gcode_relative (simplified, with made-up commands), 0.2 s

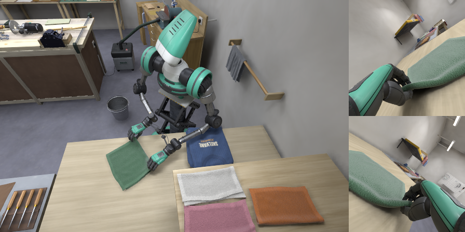R 460 -43 36, 49 -14 -86, 83 -23 51, 9, tips 16 35 124, 21 59 125, 4 59 125, -12 59 122, -28 60 109. L 524 201 39, 49 -13 -86, -83 23 -51, 11, tips 14 -34 124, 21 -59 125, 4 -60 125, -13 -60 121, -28 -61 110. Base. Camera 814 598 1126, -51 -39 -77, -62 78 2

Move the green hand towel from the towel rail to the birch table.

T1 G91 G1 X-6.0 Y1.0 Z2.1 A0.5 B1.8 C0.0 S23.3
T1 M100 (thumb) 0.0 -3.4 0.0
T1 M100 (index) 0.1 2.3 -0.1
T1 M100 (middle) 0.0 3.7 -0.2
T1 M100 (ring) 0.0 3.5 0.1
T1 M100 (little) -0.2 2.7 -0.1
T2 G91 G1 X-4.9 Y1.3 Z2.5 A0.4 B1.7 C0.0 S21.3
T2 M100 (thumb) 0.4 1.7 0.3
T2 M100 (index) 0.0 -3.1 1.0
T2 M100 (middle) 0.1 -2.5 0.1
T2 M100 (ring) -0.1 -3.7 -0.1
T2 M100 (little) -0.5 -2.7 0.2
